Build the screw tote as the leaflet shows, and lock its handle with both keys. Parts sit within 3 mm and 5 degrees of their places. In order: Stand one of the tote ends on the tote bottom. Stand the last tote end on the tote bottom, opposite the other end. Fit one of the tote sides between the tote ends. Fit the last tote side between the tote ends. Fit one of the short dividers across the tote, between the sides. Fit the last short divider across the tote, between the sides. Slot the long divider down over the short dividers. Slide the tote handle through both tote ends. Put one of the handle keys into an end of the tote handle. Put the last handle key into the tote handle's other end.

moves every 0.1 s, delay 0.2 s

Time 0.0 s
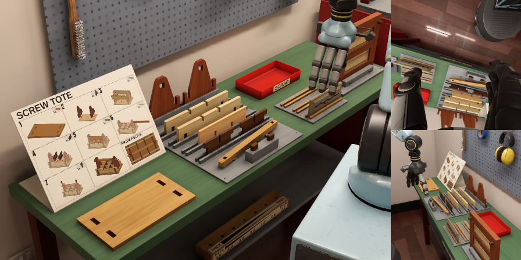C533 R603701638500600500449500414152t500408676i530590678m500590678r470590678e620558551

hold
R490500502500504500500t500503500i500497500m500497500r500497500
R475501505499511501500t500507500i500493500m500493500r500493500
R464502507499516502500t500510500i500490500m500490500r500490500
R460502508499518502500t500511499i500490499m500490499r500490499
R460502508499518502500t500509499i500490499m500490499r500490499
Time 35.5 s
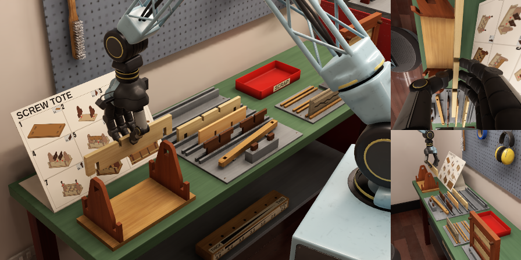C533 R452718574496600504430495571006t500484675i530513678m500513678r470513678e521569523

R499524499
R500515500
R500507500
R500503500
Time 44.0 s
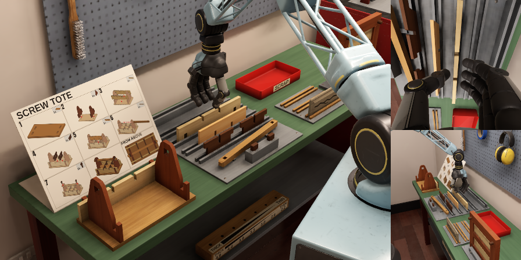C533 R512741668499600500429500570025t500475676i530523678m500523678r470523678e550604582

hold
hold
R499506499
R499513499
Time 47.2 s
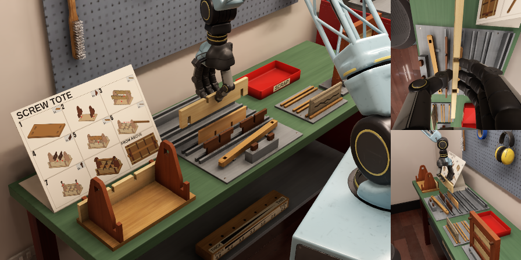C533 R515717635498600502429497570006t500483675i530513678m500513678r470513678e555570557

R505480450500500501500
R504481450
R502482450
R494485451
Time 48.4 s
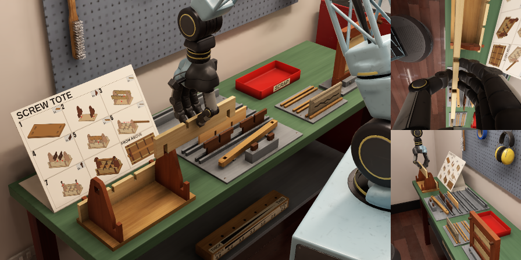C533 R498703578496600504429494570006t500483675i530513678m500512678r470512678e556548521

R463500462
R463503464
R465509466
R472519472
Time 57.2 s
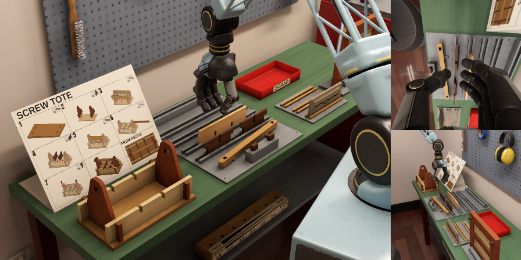C533 R517727631500600499430500571021t500477676i530521678m500521678r470521678e554575562

R500526499
R500516499
R500507499
R500503500
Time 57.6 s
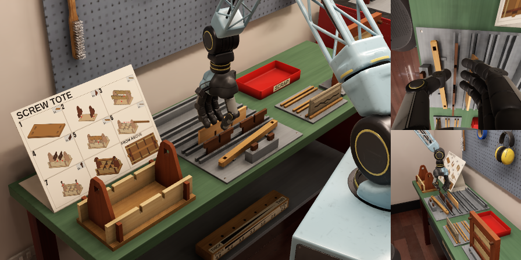C533 R518740632500600500430500571021t500477676i530521678m500521678r470521678e551581567

hold
R500501500
hold
hold
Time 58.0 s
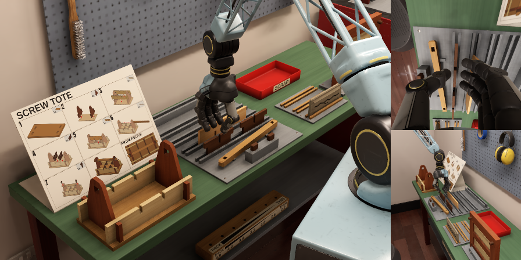C533 R518742632500600500430500571021t500477676i530521678m500521678r470521678e551582567

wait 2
R500505499
R500511498
R500516498
R500518499t500501500i500499500m500499500r500498500
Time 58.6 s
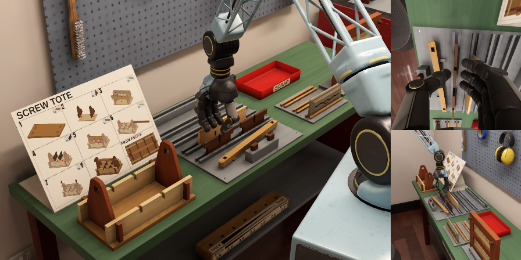C533 R518744632500600500430499571021t500477676i530521678m500521678r470521678e550584568

R500516500t500505500i500496500m500496500r500495500
R500512500500499500500r500495500
R500505500t500505500i500496500m500496500r500495500
R500501500500500500500t500505500i500496500m500496500r500495500
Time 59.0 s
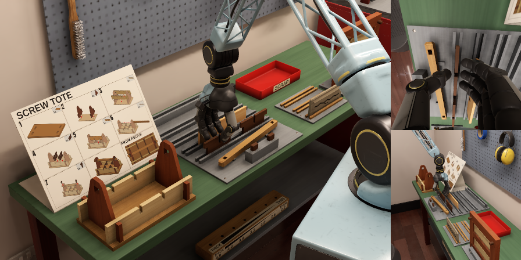C533 R518751631500600500429500571017t500479676i530519678m500519678r470518678e549588571

Rt500505500i500496500m500496500r500495500
Rt500505500i500496500m500496500r500495500
Rt500505500i500495500m500496500r500494500
Rt500499500i500495500m500496500r500500499
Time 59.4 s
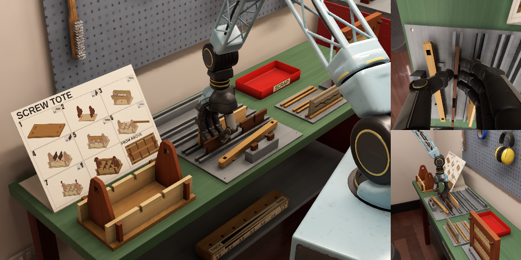C533 R518752632500600500429500571007t500484676i530515678m500515678r470513678e549588571

Ri500501500m500496500r500500499
Rt500503499i500499499m500501500r500497499
Rt500513495i500495498m500497498r500492498
Rt500522490i500489496m500492496r500488496
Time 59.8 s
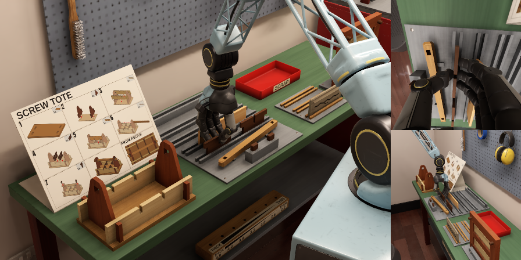C533 R518751632500600500429500571005t500484677i530513679m500512678r470512678e549588571

Rt500527486i500485494m500487494r500484493
Rt500525487m500488495
R500494500
R500484500
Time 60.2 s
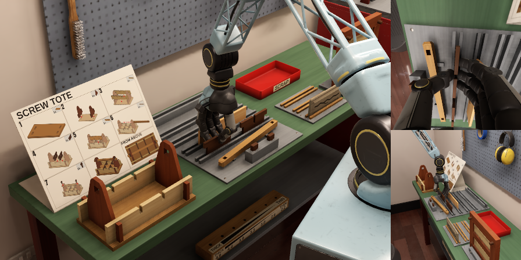C533 R518752632500600500429500571001t500487676i530512678m500511677r470511678e549588571

R500472499
R500460499
R499453498
R497449497500498500500
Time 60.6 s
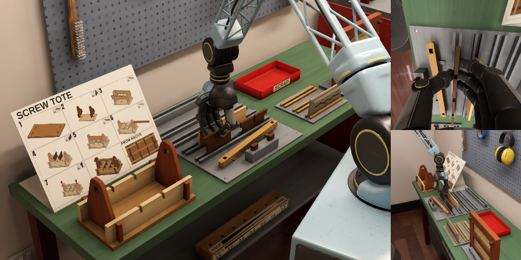C533 R518745632500600500429499571001t500487675i530512678m500511677r470511678e550584568

R493450492500494500500
R487453484499491500500
R481461476499487500500
R476471471499484501500
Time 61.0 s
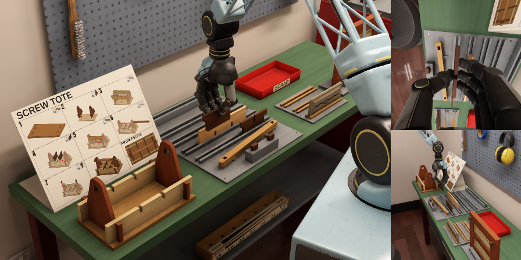C533 R516721629499600501425499566001t500487675i530512678m500511677r470511678e556568556

R473481470500482501500
R473488469500482501500
R473493469499482501500
R474494469499482501500
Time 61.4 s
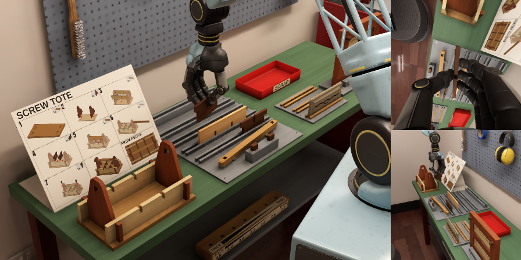C533 R505710616498600500411498546001t500487675i530512678m500511677r470511678e557561547

R474495468499482501500
R474495468500482501500
R474496469500482501500
R473496469499482501500
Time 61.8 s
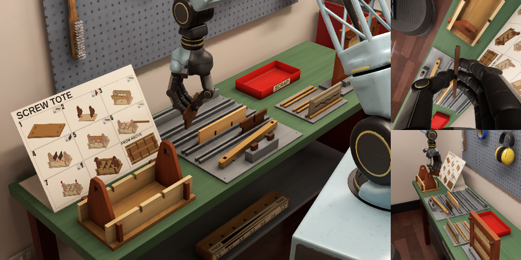C533 R495707604497600499403497523001t500487675i530512678m500511677r470511678e556559543

R473495470499482501500
R474495469500482501500
R474495468500482501500e497499496
R474495469500482502500
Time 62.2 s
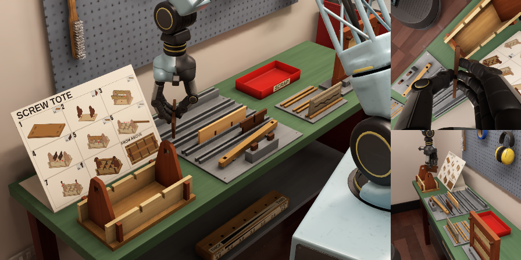C533 R483705590496600498400496496001t500487675i530512678m500511677r470511678e554558540

R474496470499483502500t500523488r500483493
R473496469499482501500
R473496469500482501500
R473497469500482501500
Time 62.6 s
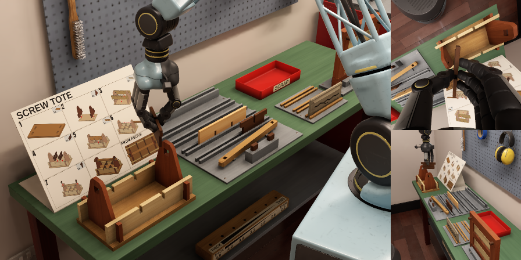C533 R470703575495600497406494466001t500487675i530512678m500511677r470511678e551558537

R474501469500483501500
R475509470499483502500
R478518474499485502500
R484527481500489501500
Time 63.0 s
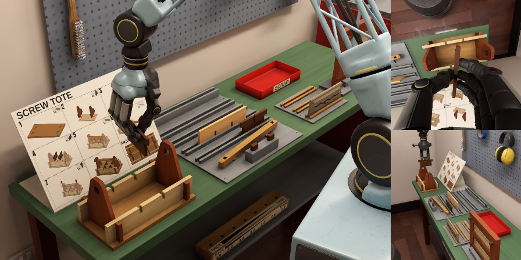C533 R458703561494600495419493442001t500487675i530512678m500511677r470510678e545560536

R489533488500493501500
R495537494
R499537498500499500500
R500534499
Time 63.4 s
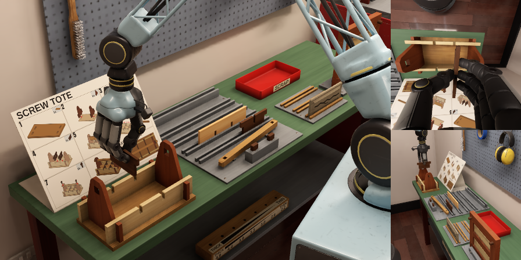C533 R452716553494600494429492430001t500487675i530512678m500511677r470510678e536567540

R500527499
R501518500
R501509501
R500504500
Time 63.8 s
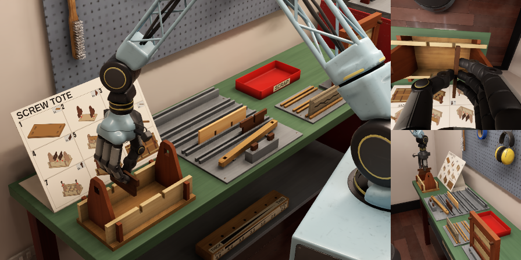C533 R452728553495600494429492430001t500487675i530512678m500511677r470510678e531573542

R500501500
R500500500
hold
hold
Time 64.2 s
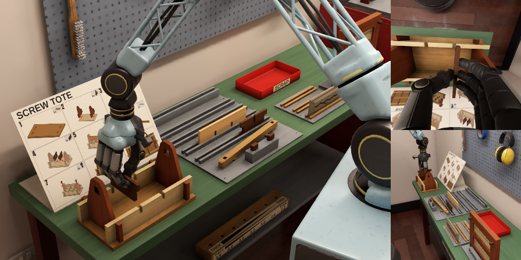C533 R452731553494600494429492430001t500487675i530512678m500511677r470510678e530574543

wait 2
R500501500501499500500
R500504500502498499500
R500505500502498499500t500523489m500490496r500483492
R500505500502498499500
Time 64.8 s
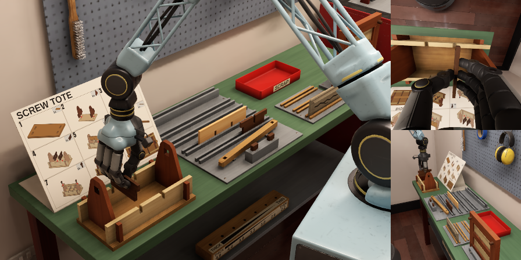C533 R452732553495600495430493429001t500487675i530512678m500511677r470510678e529575542

R501505501
R500506500501500499500
R500506500
R500506499
